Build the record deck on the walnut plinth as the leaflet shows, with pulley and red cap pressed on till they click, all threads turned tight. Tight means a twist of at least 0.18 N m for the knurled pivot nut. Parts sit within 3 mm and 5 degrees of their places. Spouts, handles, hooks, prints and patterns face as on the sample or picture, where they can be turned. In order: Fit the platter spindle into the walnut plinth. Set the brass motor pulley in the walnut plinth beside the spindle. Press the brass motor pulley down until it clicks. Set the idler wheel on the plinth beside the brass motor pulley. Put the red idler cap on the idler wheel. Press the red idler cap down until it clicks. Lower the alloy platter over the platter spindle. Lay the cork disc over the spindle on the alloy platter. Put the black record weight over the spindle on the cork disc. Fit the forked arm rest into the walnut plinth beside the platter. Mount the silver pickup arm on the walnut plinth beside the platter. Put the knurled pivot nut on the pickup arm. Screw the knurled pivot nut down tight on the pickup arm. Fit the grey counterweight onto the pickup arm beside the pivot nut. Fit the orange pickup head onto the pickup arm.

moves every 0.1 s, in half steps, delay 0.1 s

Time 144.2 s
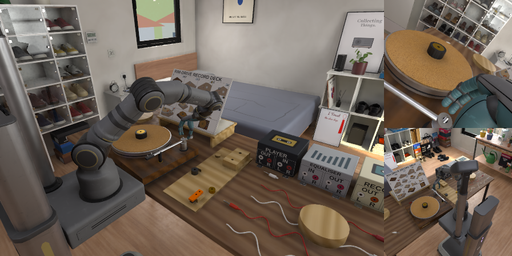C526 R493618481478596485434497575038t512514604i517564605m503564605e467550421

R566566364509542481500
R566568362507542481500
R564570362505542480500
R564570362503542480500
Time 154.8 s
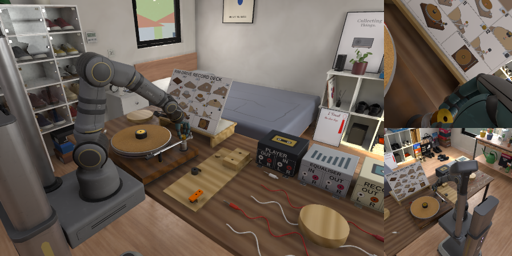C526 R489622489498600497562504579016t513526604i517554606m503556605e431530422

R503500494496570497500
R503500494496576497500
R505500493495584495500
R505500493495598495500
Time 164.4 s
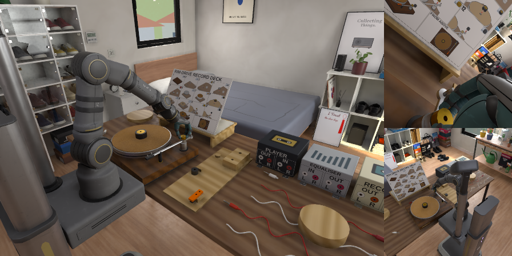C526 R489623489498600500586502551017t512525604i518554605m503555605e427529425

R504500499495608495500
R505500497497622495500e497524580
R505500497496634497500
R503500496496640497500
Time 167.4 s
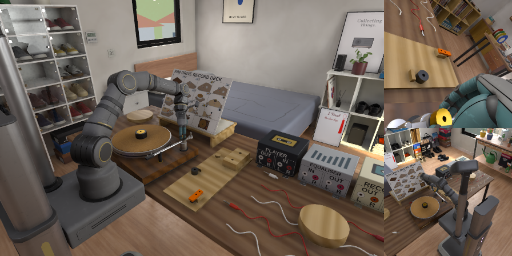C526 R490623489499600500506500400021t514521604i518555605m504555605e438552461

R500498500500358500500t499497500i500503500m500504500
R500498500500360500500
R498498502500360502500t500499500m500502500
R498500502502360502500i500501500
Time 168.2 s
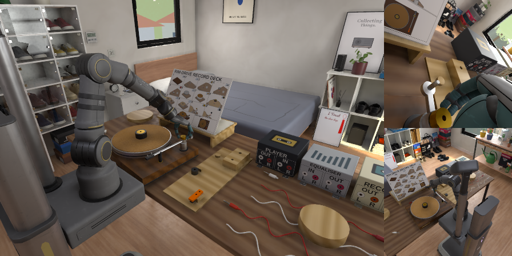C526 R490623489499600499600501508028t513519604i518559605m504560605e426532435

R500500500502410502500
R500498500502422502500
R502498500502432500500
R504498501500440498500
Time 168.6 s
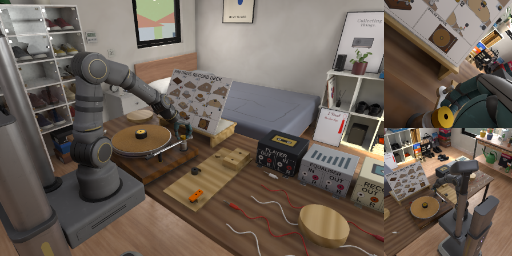C526 R489623489498600499583502556029t513518604i518560605m504560605e427529426

R504498499500444498500e525500481
R502500498500446500500
R502498498500436502500
R502498500502418502500e550510479
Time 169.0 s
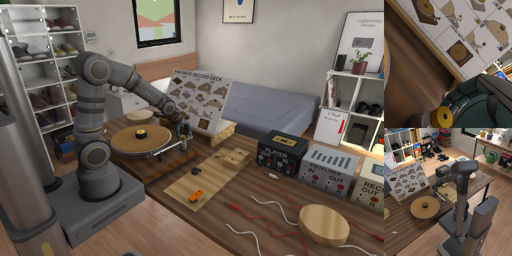C526 R490623489499600498562502579029t513518604i518560605m504560605e430529424

R501496504504402501500
R502496502504386501500
R502496502504372501500
R502498498502364502500
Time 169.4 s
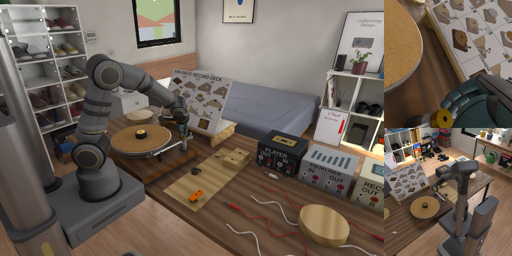C526 R489623489500600498511502599029t513518604i518560605m504560605e439531421

R503500496502362502500
R505502495502362502500
R503502496502362502500
R502502498500362502500
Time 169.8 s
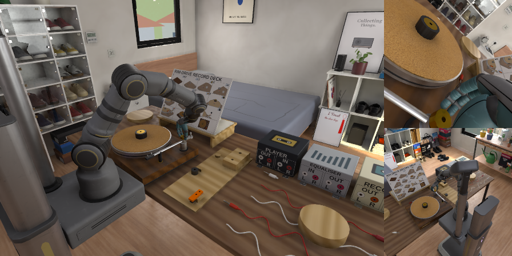C526 R490622489500600499437500577029t513518604i518560605m504560605e456540422

R502500498500362502500
R502500498500362502500
R502500498500366502500
R500500500500402502500
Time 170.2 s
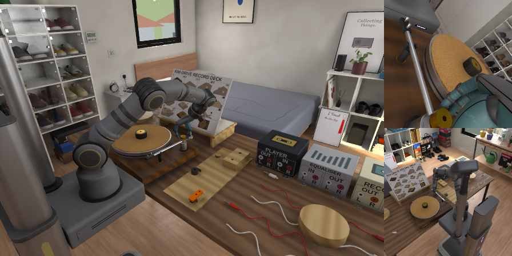C526 R490623489499600500400499509029t513518604i518560605m504560605e467553431

R500498500498446500500
hold
hold
R500500500500500500500
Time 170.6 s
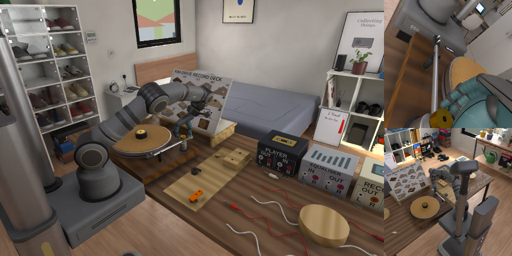C526 R490623489499600499403499475029t513518604i518560605m504560605e469558438

hold
Rt500505500i500496500m500495500
R500498500502502500500
R500498500502504498500t500505500i500496500m500495500
Rt500502500i500496500m500495500
Rt500499500i500496500m500499500
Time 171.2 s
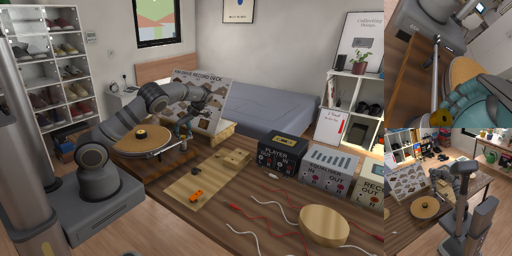C526 R490623489499600499403499476022t513522605i518557605m504556605e469558438

R500500500t500504499i500499500
R500500500500520500500t501512497i500495499m500497499
R500500500500562500500t502519494i499490497m500494498
R500500500500602500500
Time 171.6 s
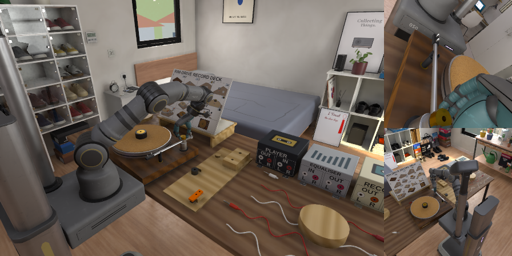C526 R490623489500600500402500479020t513523604i518556605m504555605e469558438

R498498500500628500500t502514496i499492497m500496498
R498498500500638500500t502513496
R498498502500640500500
R498498502502640500500i500493498m500497499
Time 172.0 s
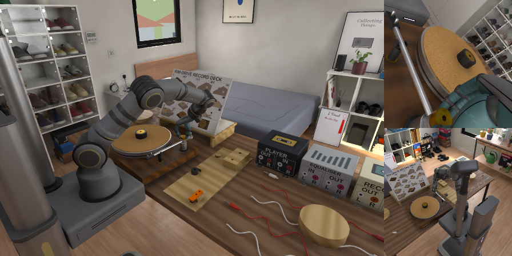C526 R490623489500600500409500541018t512523604i517555605m503554605e465549428

R500498502502640500500t502516495i500492498
R500498502500640500500t503519494i500491497m500496498
R500498502500640500500t503521493i499490497
R500500502500632500500
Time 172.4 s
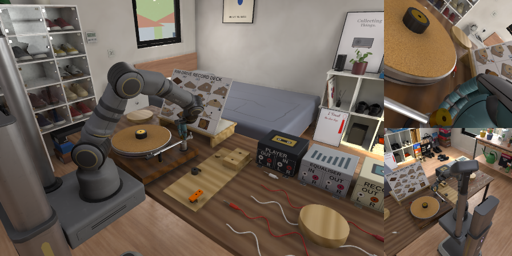C526 R490623489500600500466500594018t512523604i518554605m503553605e451537420

R500500500500618500500
R500500500500604500500m501495498
R500500502500590498500
R500498502500574498500t504518494i500488496
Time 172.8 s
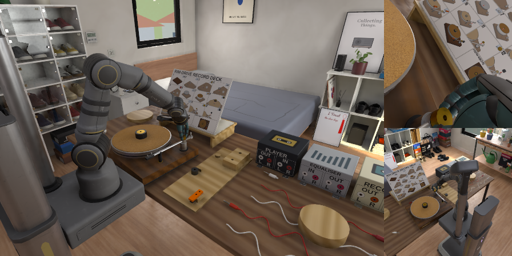C526 R490623489499600499536501593017t511525604i517555605m503554605e436531421

R500498502500560498500
R500500502500554500500e473496520
R499500504500552500500
R499500504500554500500
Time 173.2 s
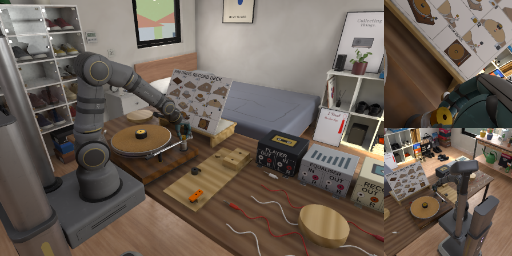C526 R490623489499600500569500572017t512525604i518555605m504555605e430529423

R502500502498566500500e480504529
R504498503498580498500
R504498503496594497500
R504498503496610497500
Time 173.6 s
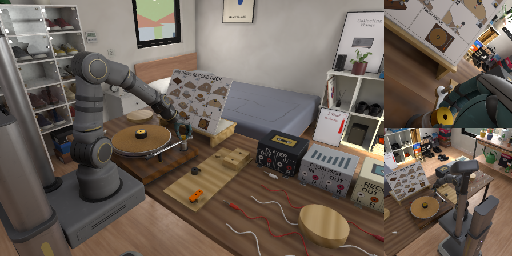C526 R489623489498600501590502543017t511525604i519556605m504555605e426530427

R504498503496624497500t506517495i498487496m500493498
R504498503496634497500
R504498501496640497500
R502498500498640500500t504519493i500488496m500495498
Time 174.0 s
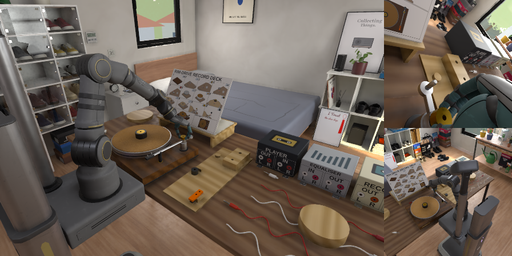C526 R490623489499600501598501478017t513524604i517555605m504554605e425533439

R502500500498640500500
R502500500498640500500
R502500500498640500500e542582585
R502500500498640502500
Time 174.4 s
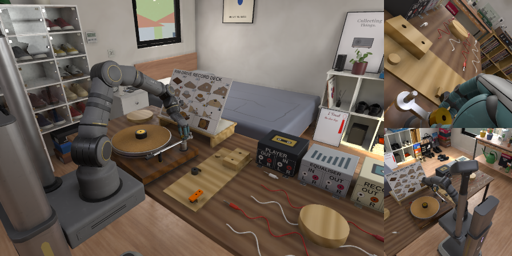C526 R490623489500600501552501415017t513524604i518554605m503553605e429543455

R502498500498630502500
R502498500498590502500
R500498500498548502500
hold
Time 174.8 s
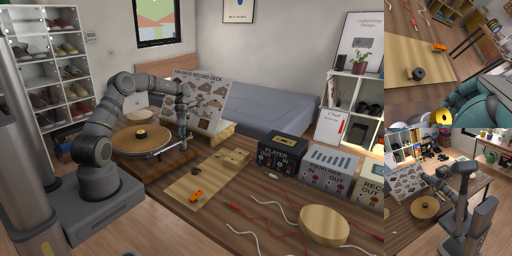C526 R490623489500600500481500402017t513524604i518555605m503554605e437554464

hold
Rt502515496i499490497m500496499
Rt502512497i499492498m500497499
R502498498500496500500t501506499i499496499m500499500
R502500498500490500500t500500499i501500500m500500499
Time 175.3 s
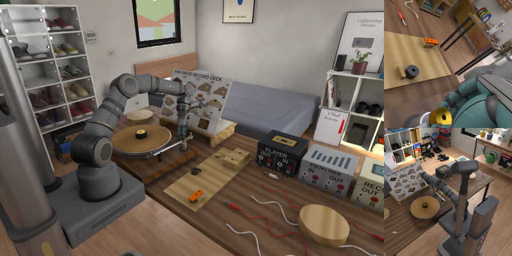C526 R490623489500600500475500403018t513524604i518555605m503554605e439556464

R500500498500462500500t500499500i500501500m500501500
R500500500500422500500t500499500i500502500m500502500
R500498500500388500500t500498500i500502500m500502500
R500498500500368500500t500498500i500503500m500503500
